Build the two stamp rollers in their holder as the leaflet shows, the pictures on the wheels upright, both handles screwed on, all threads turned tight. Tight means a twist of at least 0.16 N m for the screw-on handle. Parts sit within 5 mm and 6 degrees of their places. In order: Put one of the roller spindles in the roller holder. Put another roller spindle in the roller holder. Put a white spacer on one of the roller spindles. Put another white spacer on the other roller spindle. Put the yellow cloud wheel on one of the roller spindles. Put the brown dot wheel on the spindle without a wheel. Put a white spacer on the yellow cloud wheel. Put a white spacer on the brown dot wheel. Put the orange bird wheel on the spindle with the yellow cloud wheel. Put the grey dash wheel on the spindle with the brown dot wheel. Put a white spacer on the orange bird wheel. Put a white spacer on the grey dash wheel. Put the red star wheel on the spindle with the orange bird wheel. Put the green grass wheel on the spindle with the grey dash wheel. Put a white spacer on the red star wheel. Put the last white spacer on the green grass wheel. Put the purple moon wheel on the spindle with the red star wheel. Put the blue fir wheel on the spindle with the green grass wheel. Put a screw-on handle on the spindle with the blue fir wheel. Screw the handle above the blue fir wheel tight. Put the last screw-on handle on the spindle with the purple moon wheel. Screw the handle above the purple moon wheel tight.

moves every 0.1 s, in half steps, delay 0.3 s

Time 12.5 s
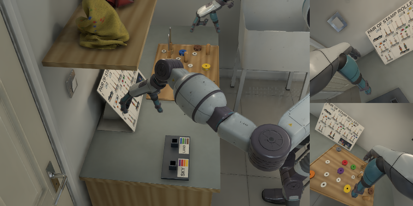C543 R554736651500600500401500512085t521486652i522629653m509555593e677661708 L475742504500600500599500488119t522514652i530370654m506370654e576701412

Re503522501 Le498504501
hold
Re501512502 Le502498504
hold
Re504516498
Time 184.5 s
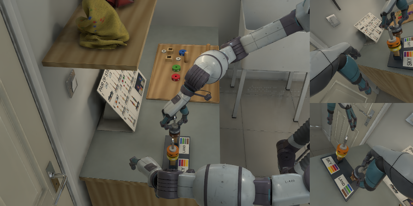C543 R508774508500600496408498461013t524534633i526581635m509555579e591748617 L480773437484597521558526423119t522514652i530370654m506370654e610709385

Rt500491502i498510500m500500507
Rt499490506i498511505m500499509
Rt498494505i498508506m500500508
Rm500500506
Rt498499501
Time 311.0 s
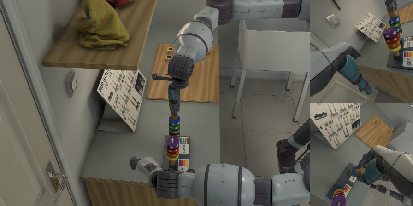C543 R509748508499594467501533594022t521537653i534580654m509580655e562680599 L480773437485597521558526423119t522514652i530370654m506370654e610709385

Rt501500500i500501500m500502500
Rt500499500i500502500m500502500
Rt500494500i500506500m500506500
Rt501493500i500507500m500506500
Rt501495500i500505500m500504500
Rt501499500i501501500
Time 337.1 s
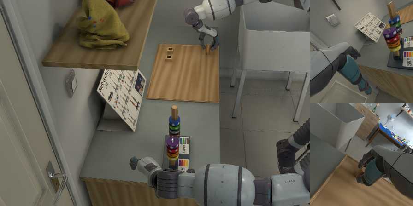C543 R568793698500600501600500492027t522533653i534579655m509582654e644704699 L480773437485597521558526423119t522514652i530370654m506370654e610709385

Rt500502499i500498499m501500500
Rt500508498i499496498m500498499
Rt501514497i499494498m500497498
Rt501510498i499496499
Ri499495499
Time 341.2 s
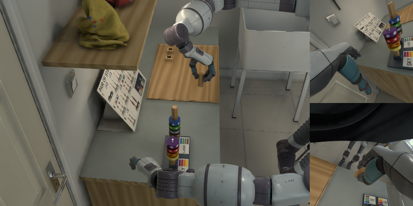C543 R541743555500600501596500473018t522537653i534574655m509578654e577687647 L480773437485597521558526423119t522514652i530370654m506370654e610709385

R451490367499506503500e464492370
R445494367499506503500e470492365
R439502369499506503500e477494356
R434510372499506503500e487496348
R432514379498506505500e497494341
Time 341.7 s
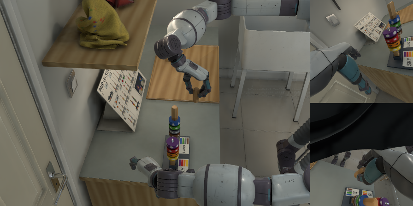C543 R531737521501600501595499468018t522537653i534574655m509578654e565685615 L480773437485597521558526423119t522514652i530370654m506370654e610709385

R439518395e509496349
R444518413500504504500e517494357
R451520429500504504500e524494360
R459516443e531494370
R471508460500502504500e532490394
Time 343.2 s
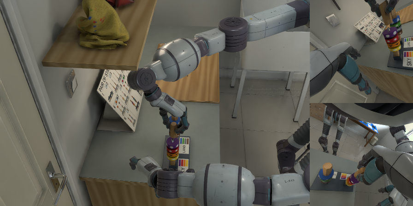C543 R507742477500600500592500462018t522537653i534574655m509578654e569682546 L480773437485597521558526423119t522514652i530370654m506370654e610709385

hold
R499500498
hold
hold
hold
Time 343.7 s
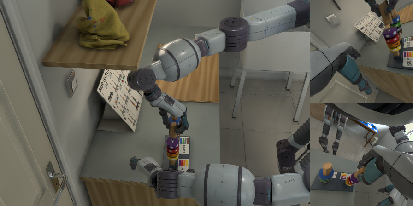C543 R507742477500600500592500462018t522537653i534574655m509578654e569682546 L480773437485597521558526423119t522514652i530370654m506370654e610709385

hold
hold
hold
R501500502
hold
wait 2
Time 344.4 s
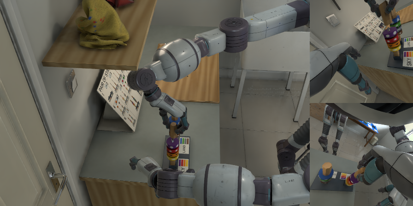C543 R507742477500600500592500462018t522537653i534574655m509578654e570682545 L480773437485597521558526423119t522514652i530370654m506370654e610709385

R499502498499512498500
R498504494499524498500
R496508495497536499500
R498510494497540499500
R497510497497534497500
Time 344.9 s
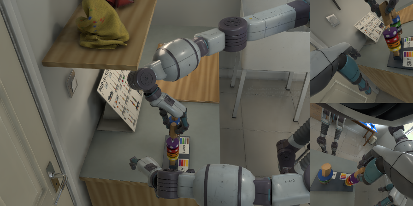C543 R507743477500600500590500457018t522537653i534574655m509578654e569682547 L480773437485597521558526423119t522514652i530370654m506370654e610709385

R498508496497520499500
R500512496497510499500
R501516497
R500516500498500501500
R499518503
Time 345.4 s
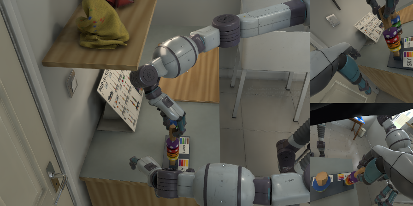C543 R506745476501600499577499436018t522537653i534574655m509578654e565686561 L480773437485597521558526423119t522514652i530370654m506370654e610709385

hold
R496512502500504500500e497500508
R497506499500524500500e491500545
R500506500500548500500
R502504504500572500500
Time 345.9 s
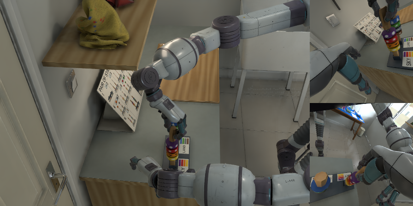C543 R507748476501600498576498435017t523538653i534572654m509579654e565689562 L480773437485597521558526423119t522514652i530370654m506370654e610709385

R502504504497588499500e487502642
R503496501496590500500e493474629
R504496498496584502500t499511497i499497499m500492497e497452603
R506496498496576502500
R504500498496568502500e501436554
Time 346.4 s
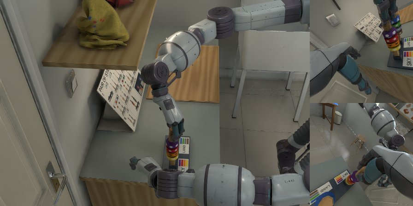C543 R506749475500600500532500405017t523538653i534572654m509579654e562689584 L480773437485597521558526423119t522514652i530370654m506370654e610709385

R502500499496562502500
R499498498496558502500
R500502500498556501500
R502500499500554500500e502444495
R501498497500556500500e500482496
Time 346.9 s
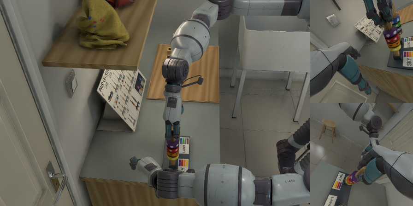C543 R507748475498600499471499404017t523538653i534572654m509579654e562674600 L480772437485597521558526423119t522514652i530370654m506370654e610709385

R501500497500556500500e498524501
R499498498499560503500e497554497
R497500499501576502500e497580482
R497500497501594502500
R496500495503604503500e496550424
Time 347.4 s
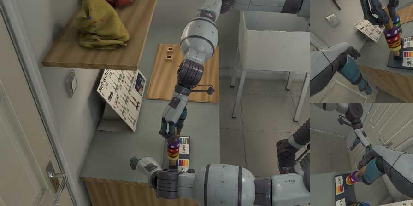C543 R507748474499600499429499429017t523538653i534572654m509579654e562666600 L480773437485597521558526423119t522514652i530370654m506370654e610709385

R497496493503604503500e502564406
R500500494503606503500t498511497e507578391
R497500499505606502500e511540381
R498500501504592500500e512508387
R498498501504572500500
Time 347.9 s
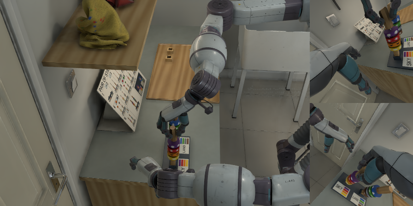C543 R506748474499600499400499504017t523538653i534572654m509579654e562683588 L480773437485597521558526423119t522514652i530370654m506370654e610709385

R500500500504542500500
R503502501504518500500
Rt499509498i500499500
R501498502503500501500t499507498m500493497
R500500500t499505499i499500500m500494498
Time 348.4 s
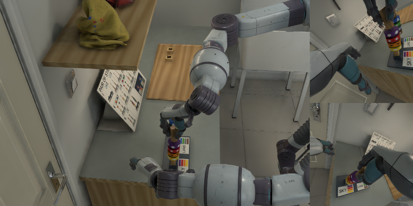C543 R506748474499600501421499561017t522538653i534572654m509579654e564689567 L480773437485597521558526423119t522514652i530370654m506370654e610709385

Rt500502499i500500499m500498499
Rt500501500i500500499m500501500
Rt500501500i500501500
Rt500500499m500501500
Rt500499500i500502501m500501500
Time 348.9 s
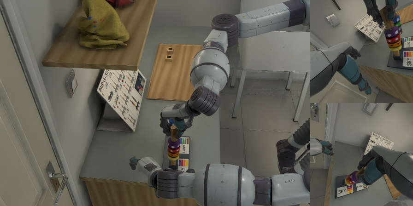C543 R506748474499600502421498562019t522536653i533572654m509579654e565689565 L480773437485597521558526423119t522514652i530370654m506370654e610709385

Rt500497500i500503500m500502500
Rt500493500i500509500m500507500
Rt500493500i500512500
Rt500496500m500504500
hold
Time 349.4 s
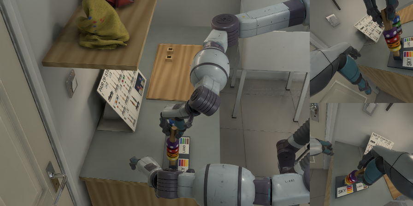C543 R506748474499600502421498562024t522534653i534575654m509582654e565689565 L480773437485597521558526423119t522514652i530370654m506370654e610709385

hold
R500500500500498500500
R500500500498480496500
R500500500496456495500e489490557
R500500504494426492500
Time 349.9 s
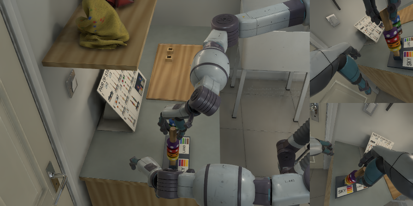C543 R506748474499600502421498562037t521529653i534586654m509587654e565689565 L480773437485597521558526423119t522514652i530370654m506370654e610709385

R500500504495404487500e487490605
R498500505498394484500
R499498503498392484500e497488586
R499500498498398486500e500486563
R499496498501406487500
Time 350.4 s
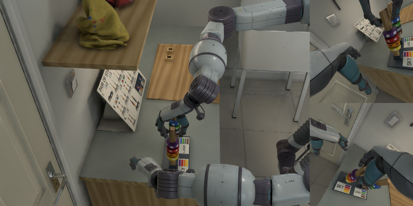C543 R506748474505600502401505511037t521529653i534586654m509587654e562687580 L480773437485597521558526423119t522514652i530370654m506370654e610709385

R501500497502412488500e498478516
R499502498504414490500e497468499
R496498500505416491500
R498498496507418491500
R501502497508418492500e501522456
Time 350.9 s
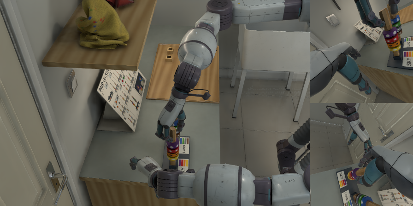C543 R507748474511599513427517433037t521529653i534586654m509587654e562683592 L480773437485597521558526423119t522514652i530370654m506370654e610709385

R502500495508414494500
R503498497512408497500
R507502495514404498500
R507500497514398503500e508496419
R508500499512392504500e510488424
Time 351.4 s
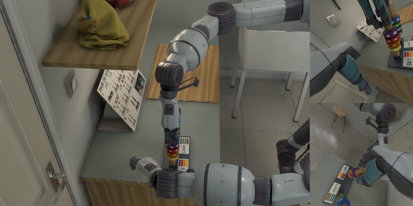C543 R506747475501597526492526404037t521529653i534586654m509587654e562684584 L480773437485597521558526423119t522514652i530370654m506370654e610709385

R508500503508390503500e511490433
R506498504504390500500
R503498507504390498500
R503502507504390498500e510490457
R503500507503406501500e504486472
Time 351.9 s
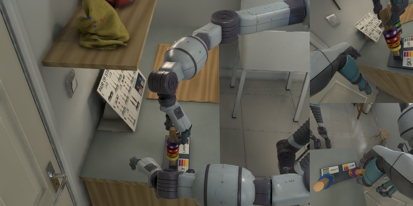C543 R507748474474594522570534438037t521529653i534586654m509587654e564684566 L480773437485597521558526423119t522514652i530370654m506370654e610709385

R500498504503426501500e503486481
R500498504503456501500
hold
hold
hold
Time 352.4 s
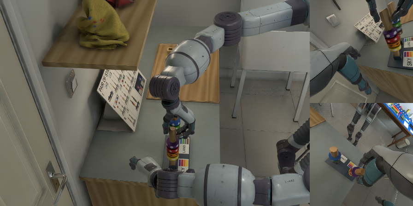C543 R507748475466594496594534508037t521529653i534586654m509587654e566682558 L480773437485597521558526423119t522514652i530370654m506370654e610709385

R500502500502500499500
hold
hold
hold
R501500497500532500500t500502500i500498500m500497500
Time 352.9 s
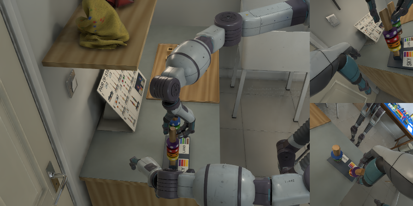C543 R507748475466594496593534511037t521529653i534586654m509587654e566682557 L480773437485597521558526423119t522514652i530370654m506370654e610709385

R500500496500564500500t500505500i500496500m500495500
R498500494500580500500m500495500e496506517
R498500494498574501500i500496500m500495500
R498500496498548501500t500503500i500496500m500495500
Rt500503500i500496500m500495500
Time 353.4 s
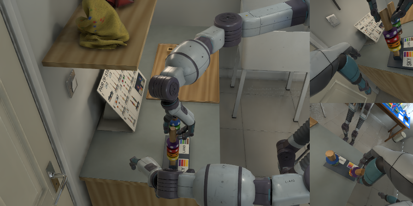C543 R507748475466594506593534485031t522532653i534584654m509584654e566683558 L480773437485597521558526423119t522514652i530370654m506370654e610709385

Rt500498500i500496500m500495500
R500502500500504500500t500502500i500499500m500499499
R499502498500524500500t501508498i499498499m500497498
R497500497500548500500t501515497i499497499m499496498
R497500497498576501500t501515497i499495499m499494498e492500534
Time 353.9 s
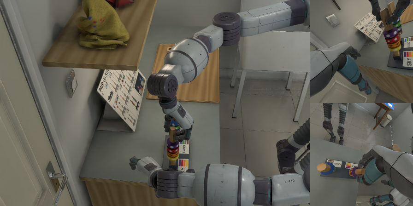C543 R507748474469594515585535460026t521532653i534579655m509578655e565684560 L480773437485597521558526423119t522514652i530370654m506370654e610709385

R495500498498598501500m499493498
R493500499498608501500i499493498m500492497e490494554
R493502499498606501500
R491502499499602503500e490486550
R492502501501600502500e493480546
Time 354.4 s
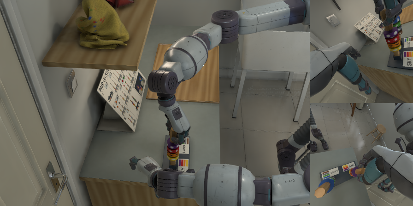C543 R506748474483594530548535419023t521536653i533579655m508579655e564684566 L480773437485597521558526423119t522514652i530370654m506370654e610709385

R493502503500600500500e493476540
R493502503498598501500e495486535
R493502505499598503500e499510529
R494500507501600502500e500516522
R496502506500602500500e498502512
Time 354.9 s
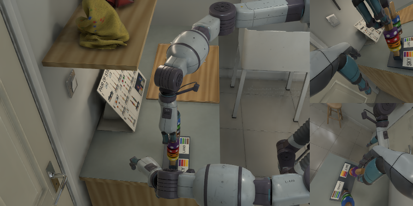C543 R506748474513594532467535412023t521535653i533578654m509579654e562680576 L480773437485597521558526423119t522514652i530370654m506370654e610709385

R497502508502602499500
R499500507503604501500
R499502509503606501500e500486485
R501502508503610501500e501488476
R504500509502614499500e504494468
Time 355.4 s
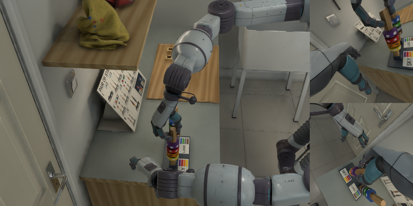C543 R505748475533594510411534470023t521535653i533578654m509579654e562681581 L480773437485597521558526423119t522514652i530370654m506370654e610709385

R505502507502618499500e505502459
R507500506502620499500e506508452
R509502505502622499500e506516448
R508500503502622499500e509520444
R507500501501608497500
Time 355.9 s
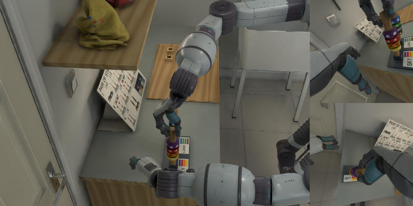C543 R505748475526594477427534559023t521535653i533579654m509579654e562679576 L480772437485597521558526423119t522514652i530370654m506370654e610709385

R506500500501584497500
R504500500501552497500
R504500500502522499500
Rt502513496i499495498
hold
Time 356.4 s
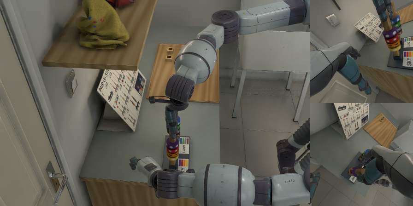C543 R506748476499594465501535594023t521535653i533579654m509579654e564684566 L480773437485597521558526423119t522514652i530370654m506370654e610709385

R500500500499500498500i499495499
Rt501506499i500497500m500496499
Rt500500501i500499500m500501500
R499498498t500499500i500500499
Rt500499500i500501500e498492501
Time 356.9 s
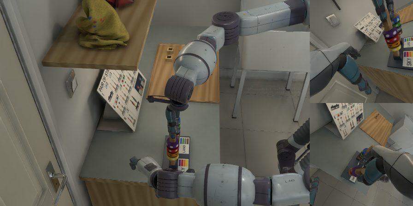C543 R506748476498594466506534594023t521536653i533579654m509579654e565685564 L480773437485597521558526423119t522514652i530370654m506370654e610709385

Ri500501500m500502500
Rt500499500i500502500m500502500
Rt500495500i500505500m500506500
Rt500494500i500506500
Rt500496500i500504500
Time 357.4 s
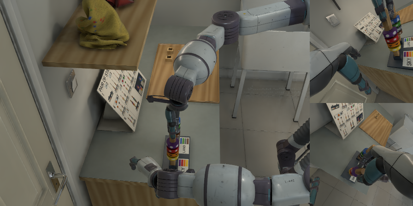C543 R506748475498594466506534594027t521534653i534581654m509581655e564684564 L480773437485597521558526423119t522514652i530370654m506370654e610709385

Rm500502500
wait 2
R500502500500486500500t501501500
R498502501500462500500
R494502500500432500500
R491500499500404500500e492478538
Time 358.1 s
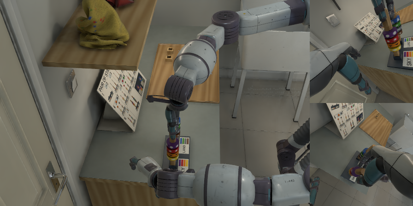C543 R506748475498594466506534594037t521529653i534586654m509587655e564684564 L480773437485597521558526423119t522514652i530370654m506370654e610709385

R492500497500386500500e491474547
R493498494498380501500
R494498496498382501500e494488548
R495498493498384501500
R497496493498386501500e496496538
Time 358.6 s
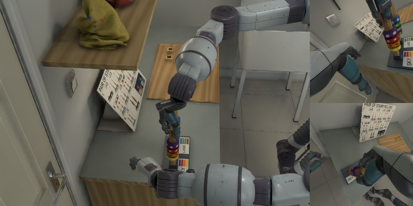C543 R506748475519594472448534579037t522529653i534586654m509587655e563680570 L480773437485597521558526423119t522514652i530370654m506370654e610709385

R501502491497390499500e496504532
R500500494497392499500e497508525
R501498493497396499500
R502498495497398499500
R504500494497400499500e502518499
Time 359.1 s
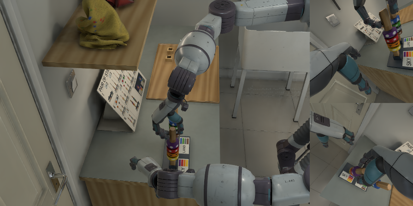C543 R506748475534594502406535498037t522529653i534586654m509587655e562679579 L480773437485597521558526423119t522514652i530370654m506370654e610709385

R504500494497402499500
R504498494497402499500
R507500497499400498500
R508500499500400500500e504514468
R506498500500398500500e505506461
